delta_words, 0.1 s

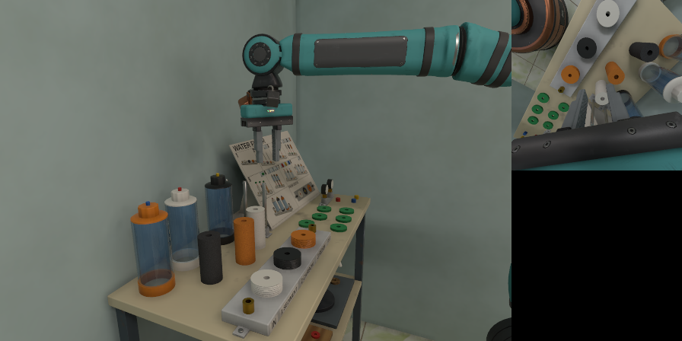R 23 144 753, 0 100 -1, -93 0 -36, 30. Camera 421, -1 23 97, 100 3 0

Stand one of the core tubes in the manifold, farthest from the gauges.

R left 5 down 19 away 86 cw 8
